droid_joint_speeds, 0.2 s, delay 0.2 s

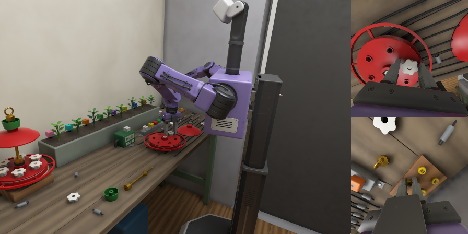R joints 109 62 31 56 -35 -73 -34, 496 -620 831, 0 0 -100, 57 -82 0, 16. L joints 111 -1 60 105 -56 -67 -113, 350 -69 864, 0 0 -100, -71 -70 0, 47. Torso joints 741. Base. Camera -5 1071 1381, 26 -91 -33, -95 -30 5

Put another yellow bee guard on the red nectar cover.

[0.35, 0.08, -0.08, 0.14, -0.08, -0.23, 0.16, 1.00, 0.14, 0.07, 0.10, 0.06, 0.18, -0.11, -0.02, 0.50, 0.001, 0.000, 0.000, 0.00]
